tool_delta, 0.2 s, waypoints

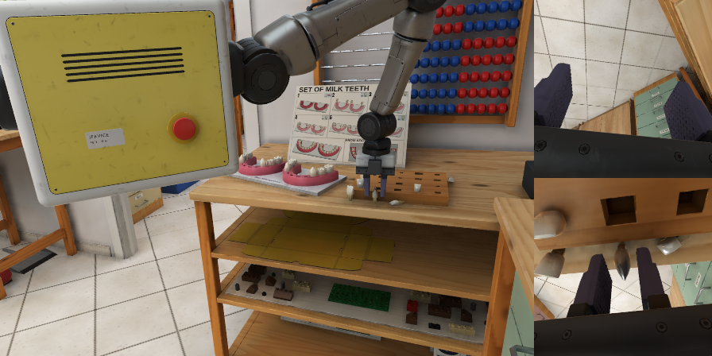R 261 374 946, 0 100 0, 95 0 -31, 28. L -403 55 1046, 0 100 0, 93 0 36, 94. Base. Camera 1196, -2 32 95, 100 6 0

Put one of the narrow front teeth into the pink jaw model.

R500500505 L500500500 B500500500
